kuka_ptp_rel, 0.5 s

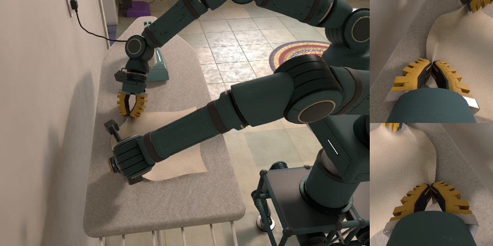R joints 0 63 -9 64 37 46 81, 738 -98 903, 24 59 -77, 93 -37 1, 2. L joints 1 67 -7 55 33 52 84, 753 89 903, 20 -61 -77, -95 -31 0, 2. Torso joints 104. Camera 671 619 1514, -10 -73 -68, -99 13 0

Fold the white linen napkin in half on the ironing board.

R: PTP_REL {A1 -0.72, A2 -1.99, A3 -0.57, A4 0.47, A5 -0.49, A6 1.33, A7 1.25}
R: GRIP(5.3)
L: PTP_REL {A1 -0.53, A2 -1.92, A3 -0.39, A4 0.43, A5 -0.34, A6 1.31, A7 1.05}
L: GRIP(4.2)
